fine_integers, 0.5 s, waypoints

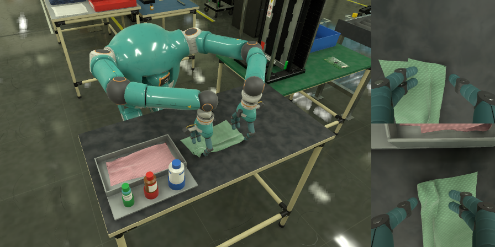R 590 -36 35, -9 1 -100, -99 7 9, 55, tips 0 -37 146, 12 35 146, -12 35 147. L 609 152 40, -8 1 -100, 99 -7 -8, 55, tips 0 37 145, 12 -35 147, -12 -35 147. Base. Camera 1188 -483 798, -64 40 -66, 52 85 1
58980,-3619,3550,21041,-22530,-991,5480,0,-3667,14557,1151,3531,14627,-1152,3515,14655,60895,15195,4031,-22519,-21019,782,5516,0,3692,14528,1152,-3529,14681,-1151,-3538,14696,0,0,0

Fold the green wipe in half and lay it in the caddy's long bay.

59273,-3588,7334,21520,-22838,-68,5528,0,-3739,14522,1151,3503,14680,-1151,3549,14659,61055,15094,7870,-22905,-21423,38,5591,0,3731,14586,1151,-3603,14653,-1151,-3621,14680,-3,7,5
